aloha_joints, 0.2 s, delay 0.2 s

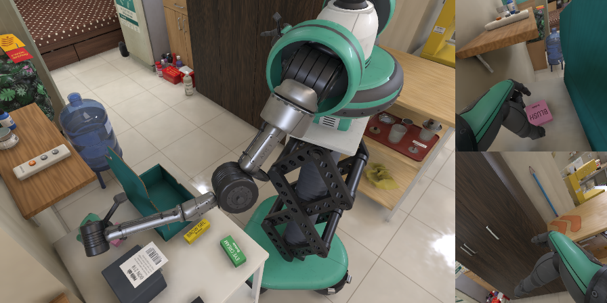R joints -19 -4 5 133 107 70 -42, 361 -435 278, 80 -54 -27, -53 -84 9, 96, tips 15 -12 123, 21 106 124, 4 106 125, -13 107 122, -28 104 102. L joints 15 35 35 53 59 -74 -46, 419 564 46, 1 -34 -94, -100 -2 -1, 53, tips 15 0 125, 15 -93 126, 6 -44 74, -10 -40 66, -21 -39 60. Torso joints 369. Base. Camera -110 765 811, 36 -60 -71, -86 -50 -2
[0.260, 0.605, 0.617, 0.930, 1.029, -1.285, -0.804, 0.55, 0.015, 0.000, 0.125, 0.015, -0.093, 0.126, 0.006, -0.044, 0.074, -0.010, -0.040, 0.066, -0.021, -0.039, 0.060, -0.325, -0.068, 0.092, 2.319, 1.876, 1.228, -0.731, 1.00, 0.015, -0.012, 0.123, 0.021, 0.106, 0.124, 0.004, 0.106, 0.125, -0.013, 0.107, 0.122, -0.028, 0.104, 0.102, 0.369, 0.000, 0.000, 0.000]

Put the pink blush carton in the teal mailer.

[0.265, 0.604, 0.614, 0.916, 1.030, -1.279, -0.812, 0.55, 0.015, 0.000, 0.125, 0.015, -0.093, 0.126, 0.006, -0.044, 0.074, -0.010, -0.040, 0.066, -0.021, -0.039, 0.060, -0.325, -0.068, 0.092, 2.319, 1.875, 1.228, -0.731, 1.00, 0.015, -0.012, 0.123, 0.021, 0.106, 0.124, 0.004, 0.106, 0.125, -0.013, 0.107, 0.122, -0.028, 0.104, 0.102, 0.369, 0.000, 0.000, -0.001]
